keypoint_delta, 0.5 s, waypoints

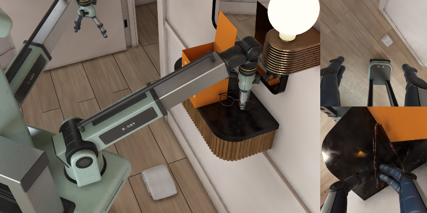R 267 1032 1045, 2 100 0, 26 0 97, 26, tips 0 -22 146, 12 21 146, -12 21 146. L -360 1046 1551, 0 100 0, 92 0 -40, 126, tips 0 75 145, 12 -74 147, -12 -74 147. Camera 2146, -3 71 71, 100 4 0

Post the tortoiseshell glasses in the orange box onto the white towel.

R500501500504499514496499486t500510500i500493500m500494500 L500500500
